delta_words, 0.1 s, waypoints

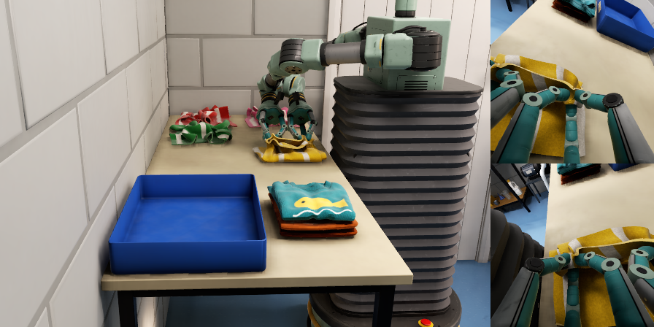R 201 441 1599, 10 59 -80, -73 59 34, 6, tips 0 -10 145, 9 7 143, -9 7 142. L 87 441 1601, -1 58 -81, -63 -63 -44, 5, tips 0 11 143, 12 -5 143, -6 -5 141. Base. Camera 506, 0 31 95, 100 -1 0

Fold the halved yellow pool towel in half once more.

R right 2 tipaway 1 open 23t500530478i469480470m531480472 L left 2 up 1 away 1 tipaway 1 cw 1 open 19t500475482i469517472m528518473 B500500500
